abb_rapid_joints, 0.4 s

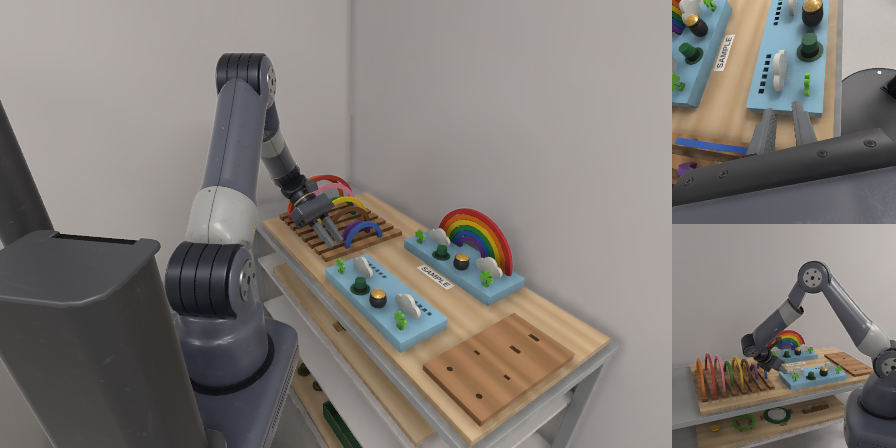R joints -3 52 84 140 -78 143, 461 -121 103, -36 -65 -67, -88 48 0, 22. Torso joints 533. Base. Camera -393 -279 640, 86 15 -49, 17 -99 -1
MoveAbsJ [-2.9,52.2,83.8,139.7,-78.1,142.7], vmax, fine, tool0;
g_MoveTo 22.4;
Set_torso [532.9];
Set_base [0.0,0.0,0.0];

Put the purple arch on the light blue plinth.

MoveAbsJ [-5.8,50.3,88.6,129.6,-68.8,138.0], vmax, fine, tool0;
